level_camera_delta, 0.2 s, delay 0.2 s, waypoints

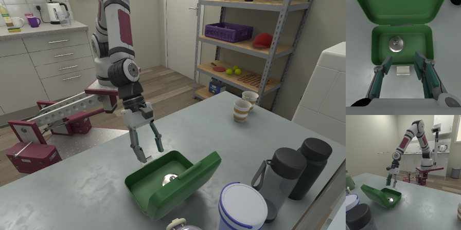R -73 421 410, 28 88 -39, -80 -1 -60, 56. Camera 1264, -1 57 82, 100 1 0

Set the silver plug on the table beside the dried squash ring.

R509508494500500500497
